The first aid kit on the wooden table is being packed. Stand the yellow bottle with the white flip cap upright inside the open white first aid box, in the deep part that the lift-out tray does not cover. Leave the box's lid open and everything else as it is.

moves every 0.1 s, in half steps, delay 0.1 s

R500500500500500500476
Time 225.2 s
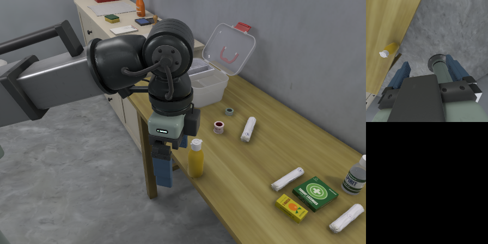C538 R496595342500600500474500403094e472545343

R504502512500504500500
R510506535500512500500
R520512562500522500500
R526516585500528500500
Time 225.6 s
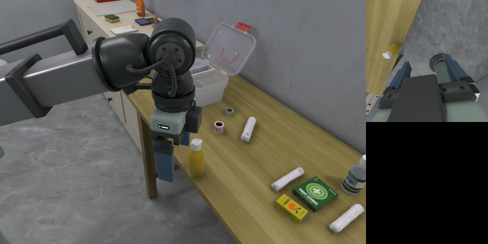C538 R498596349500600500466500406081e474546349

R527520593500532500500
R529524602500534500500
R529528599502536499500
R529534599502536499500
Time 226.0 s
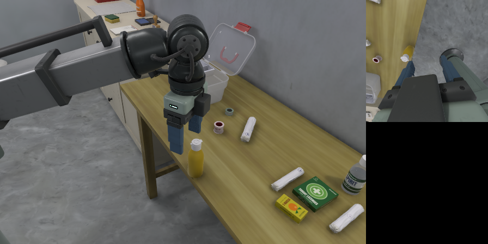C538 R504601369500600500444500417070e480550367

R527544589500534500500
R524556581501532502500
R516554557503526500500
R510548532502518499500
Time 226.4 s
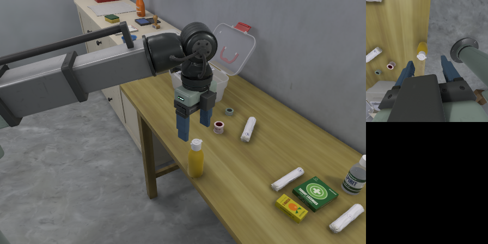C538 R509611385499600500427499432070e485559381

R504530512
hold
R500502500
hold
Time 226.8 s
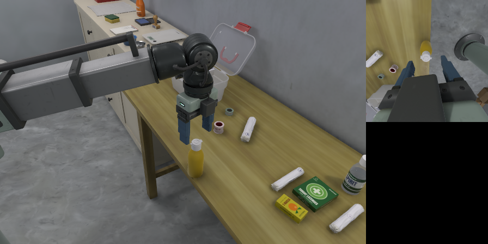C538 R510615387500600500425500434070e485562382

hold
R500512500
R502532503
R502556503
R502578503
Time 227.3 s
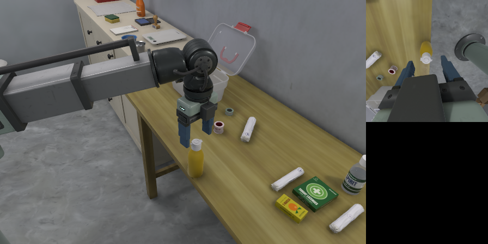C538 R510622387500600500425500434070e486568383

R501584502
R500574500500500500495
R500556500
R500540500
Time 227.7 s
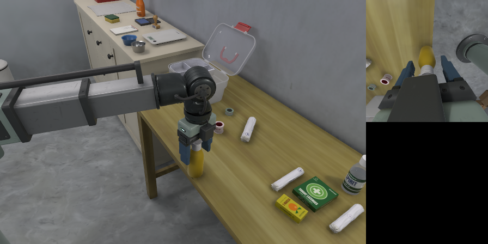C538 R510637388500600500425500434070e486581383

R500524500
R498508501500500500495
R500500500500500500495
R500500500500500500495
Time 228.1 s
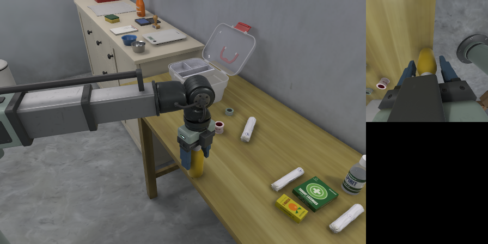C538 R510640388500600500425500434060e485584383

R500500500500500500495
R500500500500500500495
R500500500500500500495
R500500500500500500495
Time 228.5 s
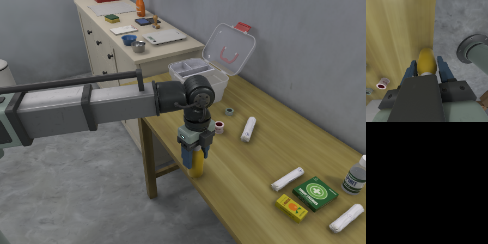C538 R510640388500600500425500434050e485584383

R500500500500500500495
R500500500500500500495
R500500500500500500495
hold
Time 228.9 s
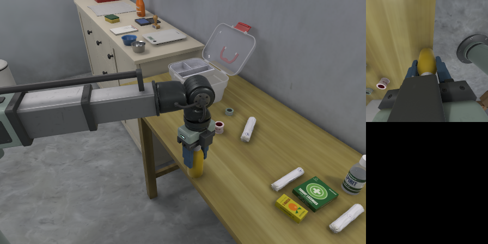C538 R510640388500600500425500434044e485584383

hold
hold
hold
R500476500
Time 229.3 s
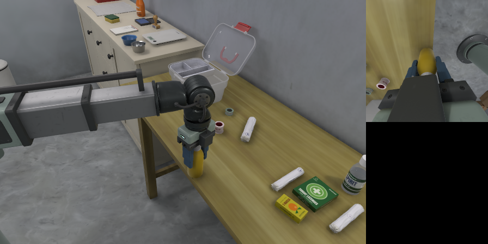C538 R510640388500600500425500434044e485584383

R500448500
R500418503
R500400507
R503392522
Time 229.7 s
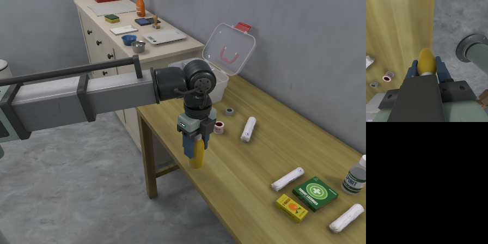C538 R510625388500600500425500434044e486571383

R506396540
R509416565
R510432583
R513456601
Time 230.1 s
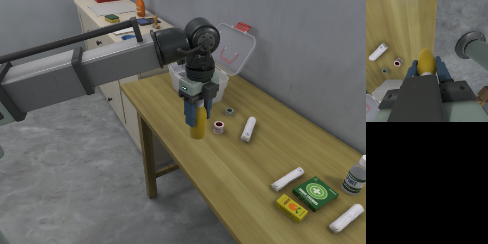C538 R512607401500600500425500434044e488554394

R514476608
R514494613
R514500613
R515504614
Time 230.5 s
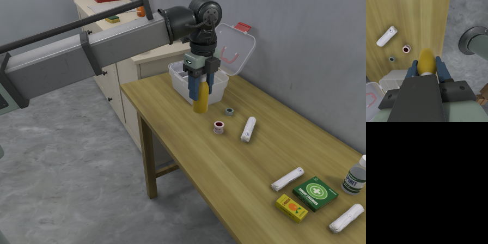C538 R514604424500600500425500434044e492552415

R515504614
R514502613
R513502611
R513502614
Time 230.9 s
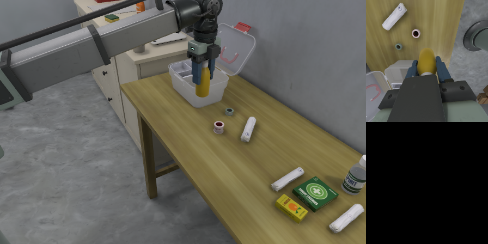C538 R517605448500600500425500434044e495552437

R513502611
R515502617
R516502612
R515504607
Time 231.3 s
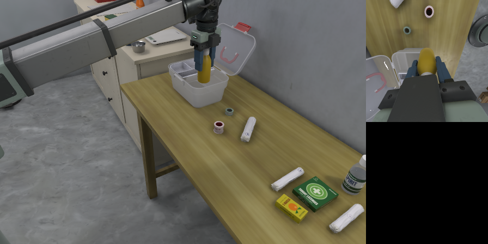C538 R520605472500600500425500434044e499552459

R513504601
R509502577
R505500555
R503500528
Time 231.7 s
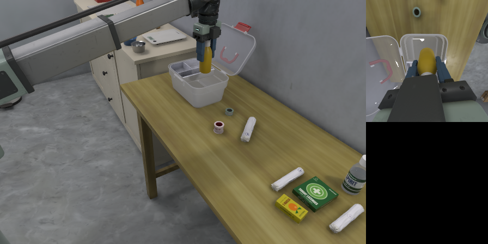C538 R522606489500600500425500434044e502553475

hold
R500498500
hold
hold
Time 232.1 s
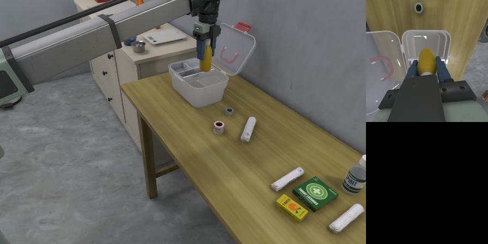C538 R522606490500600500425500434044e502553476

hold
R502522499
R502548496
R502576496
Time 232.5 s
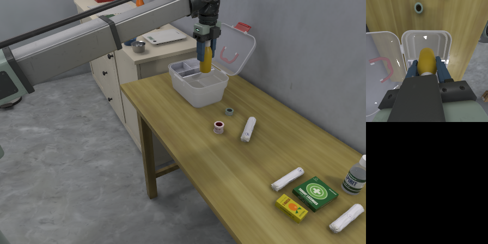C538 R522610490500600500425500434044e502557475

R502592499
R500600500
R500596500
R500574500
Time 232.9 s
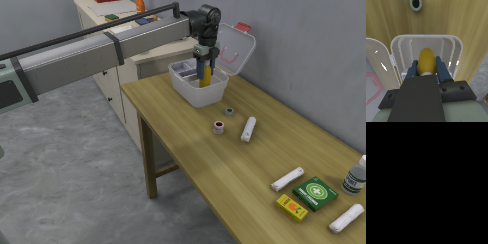C538 R522630489500600500425500434044e502575475

R500554500
R500534500
R500522500
R500510500
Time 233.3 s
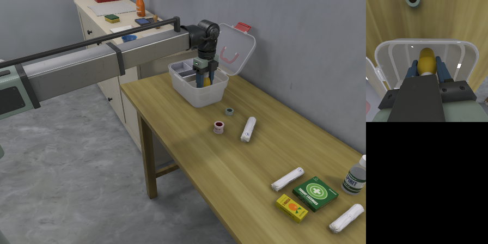C538 R523639489500600500425500434044e502583475

R500504500
hold
hold
R500502500500500500526
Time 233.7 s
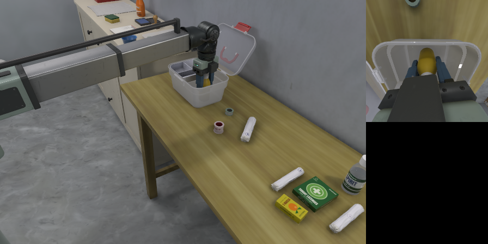C538 R523640489500600500425500434044e502583475

hold
hold
hold
hold
hold
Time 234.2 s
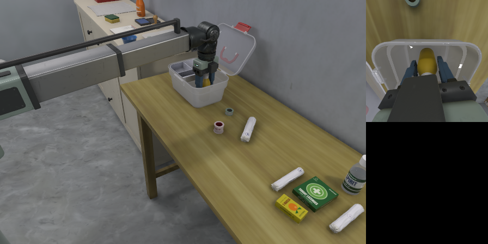C538 R523640489500600500425500434061e502583475

hold
hold
R500486500
R500464500
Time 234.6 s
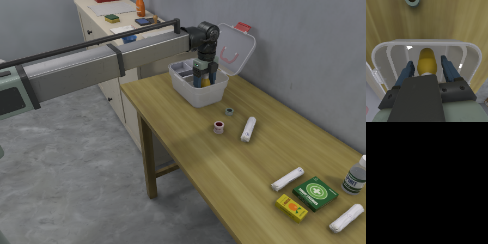C538 R523639489500600500425500434070e502582475

R500434500500500500524
R500408500
R500396500
R497386500
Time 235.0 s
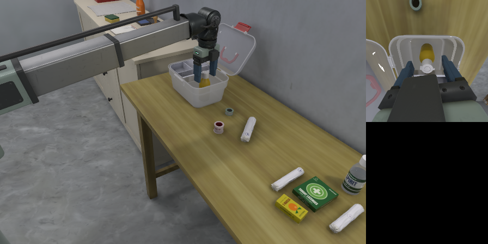C538 R523622489500600500425500434083e502567475

R488392494
R474404484
R465420478
R467448482
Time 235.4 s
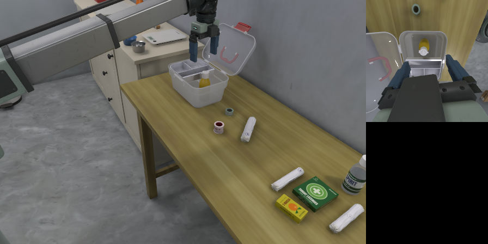C538 R518601487500600500425500434094e498549472

R476470487
hold
hold
hold
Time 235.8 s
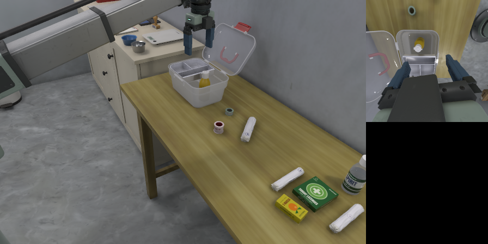C538 R515597485500600500425500434094e495545471

hold
hold
hold
hold
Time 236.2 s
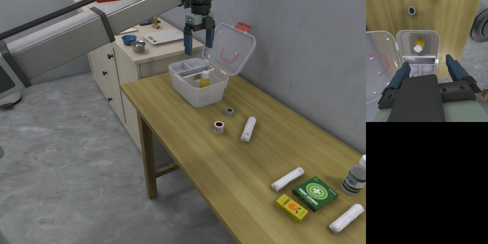C538 R515597485500600500425500434094e495545471

hold
hold
hold
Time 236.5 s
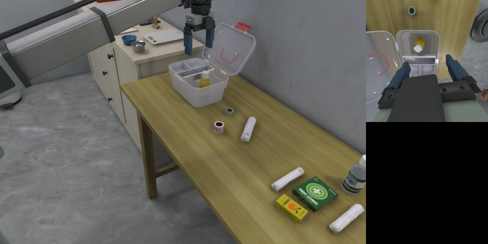C538 R515597485500600500425500434094e495545471

hold
hold
hold
hold
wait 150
done
